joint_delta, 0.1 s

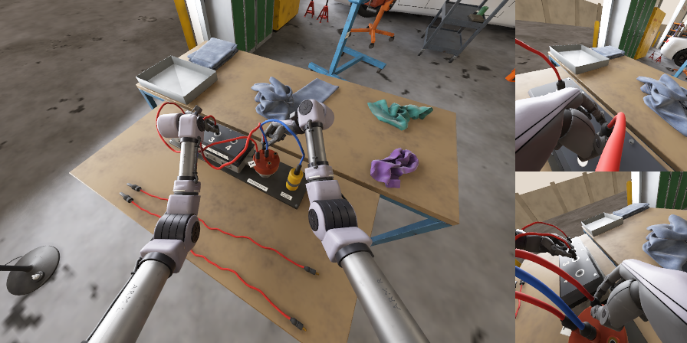R joints 59 -7 52 40 -89 11, 681 -34 169, -41 62 -67, 90 37 -22, 1, tips 16 35 124, 21 58 125, 5 45 63, -12 43 56, -28 40 51. L joints 51 -2 62 9 -68 50, 771 186 159, 24 -63 -74, -84 -52 17, 6, tips 16 -32 124, 22 -60 125, 5 -45 62, -12 -43 56, -28 -41 51. Torso joints 400. Base. Head 0 59. Camera 230 0 698, 52 0 -86, 0 -100 0

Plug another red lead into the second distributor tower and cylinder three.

R475499527495491503499t506533484i498468482m500500500r500500500l500500500 L475497509496504499494t504465484i498531483m500500500r500500500l500501501 T499 B500500500
